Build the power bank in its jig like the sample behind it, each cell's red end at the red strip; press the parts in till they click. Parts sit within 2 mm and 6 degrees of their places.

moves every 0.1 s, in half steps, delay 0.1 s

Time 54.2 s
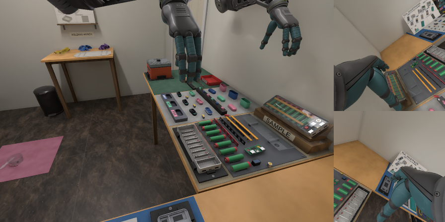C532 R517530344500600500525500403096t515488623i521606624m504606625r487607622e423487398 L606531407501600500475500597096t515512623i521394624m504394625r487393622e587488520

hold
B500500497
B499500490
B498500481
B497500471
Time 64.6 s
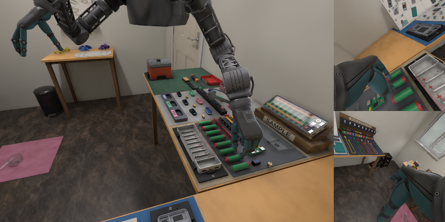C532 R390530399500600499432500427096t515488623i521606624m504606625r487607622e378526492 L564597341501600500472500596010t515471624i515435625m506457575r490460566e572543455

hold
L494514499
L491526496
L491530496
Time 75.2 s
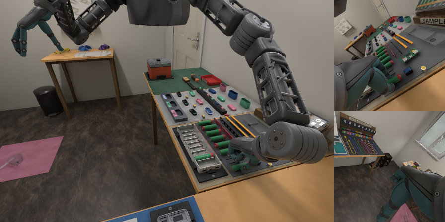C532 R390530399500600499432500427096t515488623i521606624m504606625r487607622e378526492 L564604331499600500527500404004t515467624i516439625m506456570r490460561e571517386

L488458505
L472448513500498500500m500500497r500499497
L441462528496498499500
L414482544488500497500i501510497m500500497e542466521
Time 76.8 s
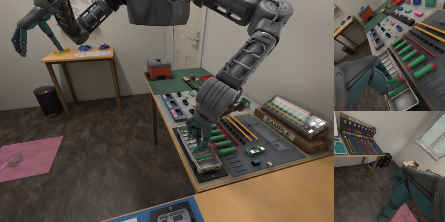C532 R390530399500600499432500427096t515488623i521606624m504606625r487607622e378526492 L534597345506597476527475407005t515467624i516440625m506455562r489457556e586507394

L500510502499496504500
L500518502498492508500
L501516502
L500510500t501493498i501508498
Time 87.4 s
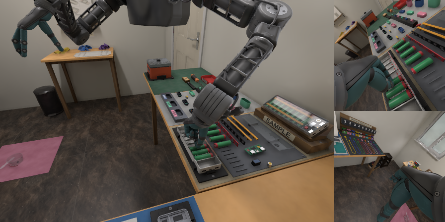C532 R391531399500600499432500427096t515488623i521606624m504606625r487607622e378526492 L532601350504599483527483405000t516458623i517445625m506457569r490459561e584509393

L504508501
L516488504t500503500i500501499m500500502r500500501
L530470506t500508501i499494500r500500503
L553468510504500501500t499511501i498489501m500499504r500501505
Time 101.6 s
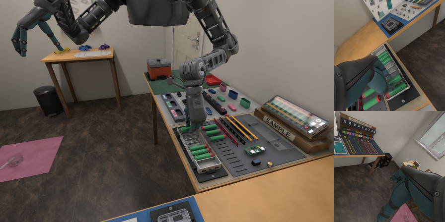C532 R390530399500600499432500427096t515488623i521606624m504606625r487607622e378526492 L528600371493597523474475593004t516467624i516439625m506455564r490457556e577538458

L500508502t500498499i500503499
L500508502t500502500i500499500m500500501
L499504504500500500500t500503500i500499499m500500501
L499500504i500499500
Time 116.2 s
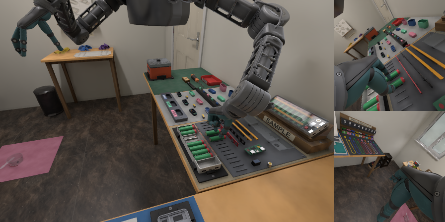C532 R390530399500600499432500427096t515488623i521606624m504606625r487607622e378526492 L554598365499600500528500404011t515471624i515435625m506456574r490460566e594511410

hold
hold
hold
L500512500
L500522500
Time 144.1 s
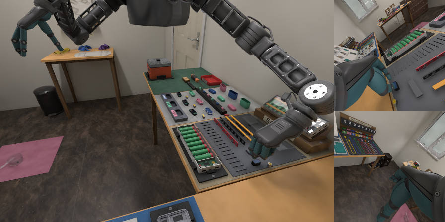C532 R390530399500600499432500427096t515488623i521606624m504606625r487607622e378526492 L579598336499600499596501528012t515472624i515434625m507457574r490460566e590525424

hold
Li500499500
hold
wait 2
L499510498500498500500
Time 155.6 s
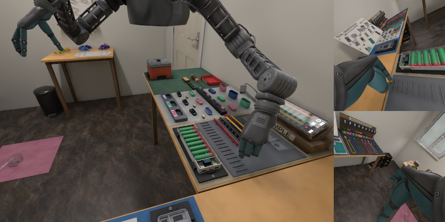C532 R390530399500600500432500427096t515488623i521606624m504606625r487607622e378526492 L560594335501600501546499589001t515464624i516440625m507457571r490460563e581538445

L435500502500416500500
L439506503500422500500e403562514
L448510501500432500500e443534498
L469512500500452500500e478512488
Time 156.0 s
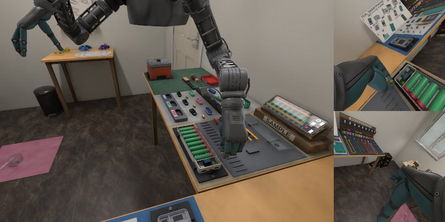C532 R390530399500600500432500427096t515488623i521606624m504606625r487607622e378526492 L547595336499600500490499599001t515464624i516440625m507457571r490460563e563550449

L488512499500474498500e499500489
L496510501e506498493
L500504502500498500500e505498497
hold
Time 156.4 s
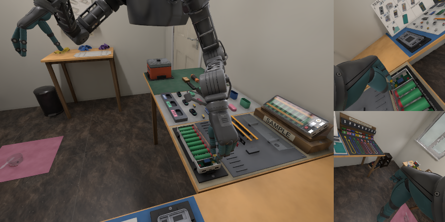C532 R390530399500600499432500427096t515488623i521606624m504606625r487607622e378526492 L544597336500600500472500596001t515464624i516440625m507457571r490460563e563550448

hold
hold
L501510502499500498500e505498503
L503518505497498497500e509494506
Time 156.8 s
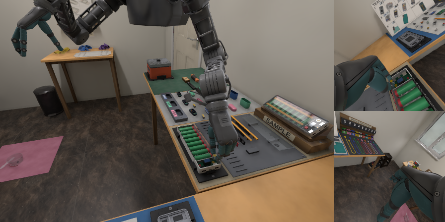C532 R390530399500600499432500427096t515488623i521606624m504606625r487607622e378526492 L544597336500600500472500596001t515464624i516440625m507457571r490460563e563550448

L501518504
L501512502498500500500t500498500
L500506500t500499500i500501500
Lt500501500i500499500
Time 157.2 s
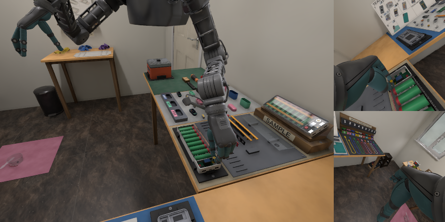C532 R390530399500600499432500427096t515488623i521606624m504606625r487607622e378526492 L544600336501600498472502596001t515464625i516440625m507457571r490460563e564549449

Lt500503500i500497500
hold
Lt500502500
Li500501500
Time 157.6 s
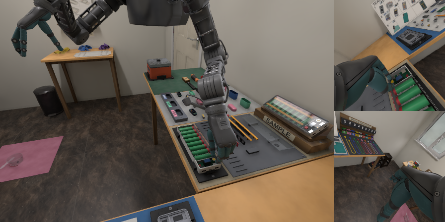C532 R390530399500600499432500427096t515488623i521606624m504606625r487607622e378526492 L544600336501600498472502596004t515466624i516438625m507457571r490460563e564549449

L500490500
L499482498t500509500i499496500
L502484492502500500500t500520500i499482500m500500502r500500502
L505494481504500501500t500530500i499471500r500500503
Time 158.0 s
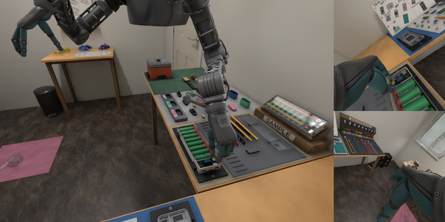C532 R390530399500600499432500427096t515488623i521606624m504606625r487607622e378526492 L544598336501600499472501596015t515475624i515432625m507457571r490460563e564549448

L508500467504500501500t500531500i500469500m500500502
L511500455506500501500m500500502
L512502452506500500500
L512504453506500500500
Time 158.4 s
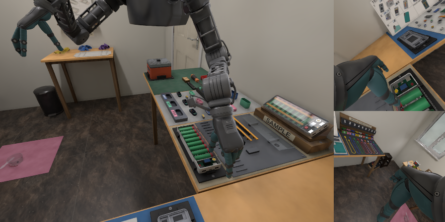C532 R390530399500600499432500427096t515488623i521606624m504606625r487607622e378526492 L546598327500600503472497596061t515505625i515402625m507457574r490460565e565549438

L507508471504500501500i500499500
L504508484502500500500
L501506496502500500500
hold
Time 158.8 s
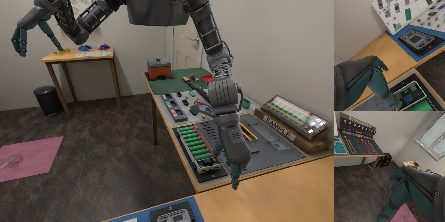C532 R390530399500600499432500427096t515488623i521606624m504606625r487607622e378526492 L547599323499600505472495596062t515506624i515401625m507457574r490460565e564549433

L500500500
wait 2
L498504500
L498508500
L498516500
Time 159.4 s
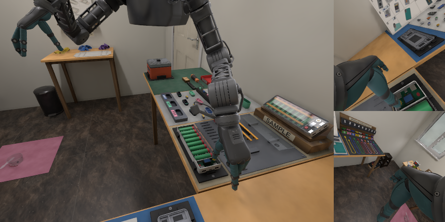C532 R390530399500600499432500427096t515488623i521606624m504606625r487607622e378526492 L547600323500600505472495596062t515506624i515401625m507457574r490460565e564549433

L500522500
L500530502
L500536506t501496501
L499534510t502492502
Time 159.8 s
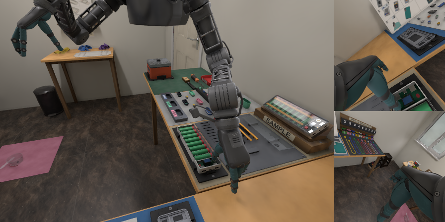C532 R391530398500600499432500427096t515488623i521606624m504606625r487607622e378526492 L547602322499600506472494596070t513513622i515401625m507457574r490460565e563550432

Lt503488503
Lt503485504
Lt503484504
Lt504483504
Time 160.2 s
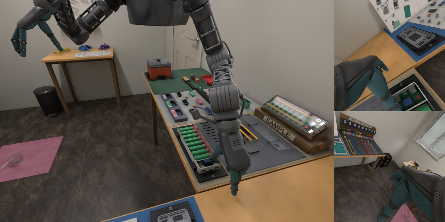C532 R391530398500600499432500427096t515488623i521606624m504606625r487607622e378526492 L547602322498600508472492596070t513514622i515401625m507457574r490460565e563550431

L500524515t504482504
L500510515t504480504
L503490519492500498500t504480504
L507466529t504482503e520494536
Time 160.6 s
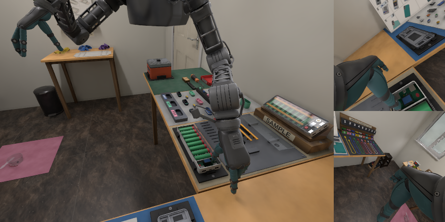C532 R390530399500600499432500427096t515488623i521606624m504606625r487607622e378526492 L547601324498600508472492596060t516503625i515401625m507457574r490460565e564549433

L517456546494506499500t500487500i500511500
L531466574496516499500t498495498i500512500
L537486596498530501500t498497499i500510500
L537498605499548506500t499491500i500511500
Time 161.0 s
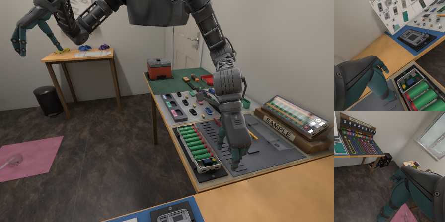C532 R390530399500600499432500427096t515488623i521606624m504606625r487607622e378526492 L553594338499600505484495599041t516490625i515412626m507457574r490460566e573544448

L538500601499560506500t499490500i500511500
L539498597499564506500t500491500i500511500e564410582
L537500598499564506500t500492500i500512500e534428577
L537500598500564508500t500497499i500506499e513446569
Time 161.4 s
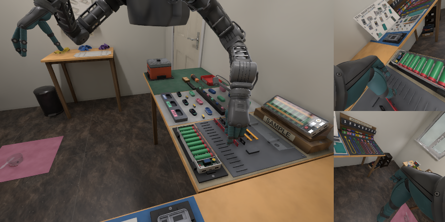C532 R391530399500600499432500427096t515488623i521606624m504606625r487607622e378526492 L560594360498600505529496596022t515479625i515427626m507457574r490460566e586526467

L537502598500566508500t502477494i503523494m500500498r500500498e513446553
L539500597502566507500t500495499i500506499m499500500r500500501e510456542
L539500597503566505500t501482495i502518495m500500498r500500499e488486538
L535502598502566507500t499509503i498490503m500500501r500500501e475506533
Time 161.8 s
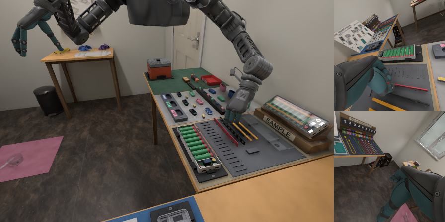C532 R391530399500600499432500427096t515488623i521606624m504606625r487607622e378526492 L569594381497600507570497571001t516465622i516442623m506457573r490460565e586518478

L533504597504566507500t499509502r500500501e476512523
L536508594505566505500e478518513
L531514582505562503500e491510502
L521522563506550501500
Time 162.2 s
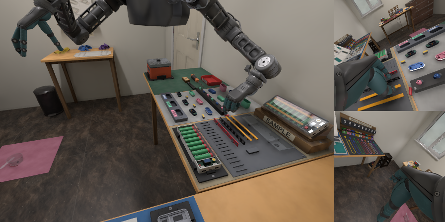C532 R390530399500600499432500427096t515488623i521606624m504606625r487607622e378526492 L576595401497599510595500531014t515474624i515432626m506457574r490460566e582520482

L514524541506536501500
L508520518504520501500
L500512506
L500506502
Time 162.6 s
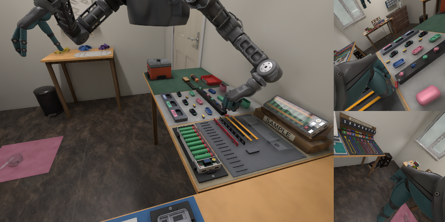C532 R390530399500600499432500427096t515488623i521606624m504606625r487607622e378526492 L578599407498599513599500514015t515474624i515432626m506457574r490460566e583520480

hold
hold
hold
hold
L498512500500502500500
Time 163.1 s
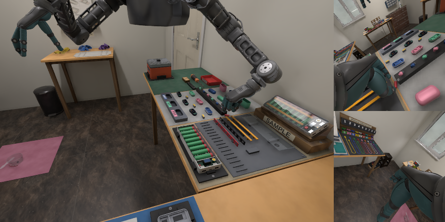C532 R390530399500600499432500427096t515488623i521606624m504606625r487607622e378526492 L578600407498599513599500515015t515474624i515432626m506457574r490460566e583520480

L498524501
L498528501500502500500
L499524504
L501518502
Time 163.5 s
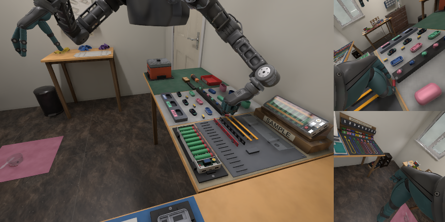C532 R390530399500600499432500427096t515488623i521606624m504606625r487607622e378526492 L577605407498599513599500513015t515474624i515432626m506457574r490460566e583522479

L501512502t500495500i500506500
L500506500
hold
Li500506499
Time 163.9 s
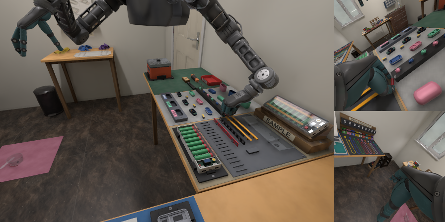C532 R390530399500600499432500427096t515488623i521606624m504606625r487607622e378526492 L577606407498599513599501513009t515470624i515435626m506457574r490460566e583522479

L502504500t500497499i501507498m500500498r500500497
Lm500500497
Lm500500497r500500497
Lt500498500m500500497r500499497
